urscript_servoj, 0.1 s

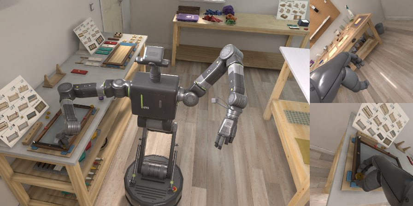R joints 85 76 -89 112 64 -115 143, 352 -480 61, 1 -1 -100, -35 -94 1, 17, tips 16 30 124, 24 61 125, 7 63 124, -10 43 56, -22 42 51. L joints 22 147 -27 120 -20 37 146, 332 394 271, 0 0 -100, -95 30 0, 46, tips 15 -16 124, 24 -77 125, 6 -77 125, -10 -40 66, -22 -39 60. Torso joints 296. Base. Camera 1157 217 1119, -77 -15 -62, -19 98 1
servoj([1.4852, 1.3312, -1.5579, 1.9567, 1.1140, -2.0131, 2.4872]) # right
rq_move(209) # right
set_thumb([0.016, 0.030, 0.124]) # right
set_index([0.024, 0.061, 0.125]) # right
set_middle([0.007, 0.063, 0.124]) # right
set_ring([-0.010, 0.043, 0.056]) # right
set_little([-0.022, 0.042, 0.051]) # right
servoj([0.3753, 2.5593, -0.4700, 2.0917, -0.3409, 0.6441, 2.5515]) # left
rq_move(133) # left
set_thumb([0.015, -0.016, 0.124]) # left
set_index([0.024, -0.077, 0.125]) # left
set_middle([0.006, -0.077, 0.125]) # left
set_ring([-0.010, -0.040, 0.066]) # left
set_little([-0.022, -0.039, 0.060]) # left
set_torso([0.296])
set_base([0.000, 0.000, 0.0000])

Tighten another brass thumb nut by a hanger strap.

servoj([1.4863, 1.3355, -1.5565, 1.9629, 1.1146, -2.0090, 2.4695]) # right
rq_move(248) # right
set_thumb([0.016, 0.045, 0.120]) # right
set_index([0.023, 0.057, 0.124]) # right
set_middle([0.007, 0.059, 0.123]) # right
set_little([-0.021, 0.041, 0.051]) # right
servoj([0.3766, 2.5600, -0.4705, 2.0930, -0.3409, 0.6439, 2.5516]) # left
set_index([0.024, -0.076, 0.125]) # left
set_little([-0.021, -0.039, 0.059]) # left
